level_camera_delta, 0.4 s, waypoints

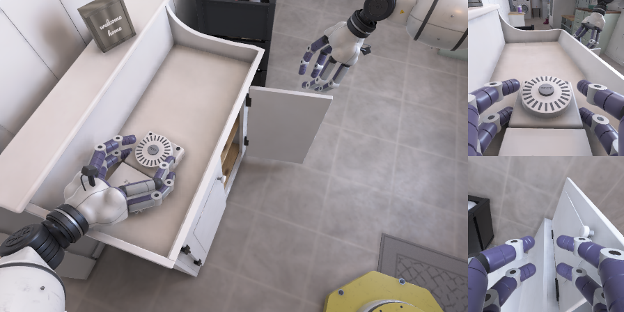R 287 868 767, -40 91 -4, 9 0 -100, 39, tips 29 -32 234, 29 32 234, -29 32 234, -29 -33 234. L -250 727 358, 46 39 80, 87 0 -50, 106, tips 29 70 235, 29 -61 234, -29 -75 235, -29 75 234. Camera 1432, -1 89 45, 100 1 0

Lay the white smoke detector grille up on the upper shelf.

R500500500500500500501t500500500i500500500m500500500r500500500 L500492500500500500502t500497499i500494500m500510500r500491500
